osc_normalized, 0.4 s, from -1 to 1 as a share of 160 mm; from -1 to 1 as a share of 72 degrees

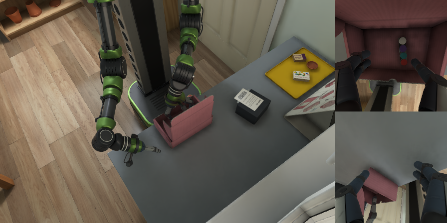R 549 -391 785, -2 36 -93, -70 -67 -24, 98, tips 0 -58 146, 12 57 147, -12 57 147. L 503 -163 808, 21 10 -97, -10 -99 -13, 89, tips 0 54 145, 12 -52 147, -12 -53 146. Base. Camera 1023 -474 1845, -47 22 -86, 55 83 -9

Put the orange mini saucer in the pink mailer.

[0.000, 0.000, 0.000, 0.000, 0.000, 0.000, -0.57, 0.000, 0.000, 0.000, 0.000, 0.000, 0.000, 0.000, 0.000, 0.000, -0.074, 0.652, 0.094, 0.208, -0.067, -0.252, -0.42, 0.000, 0.000, 0.000, 0.000, 0.000, 0.000, 0.000, 0.000, 0.000, 0.000, 0.000, 0.000]
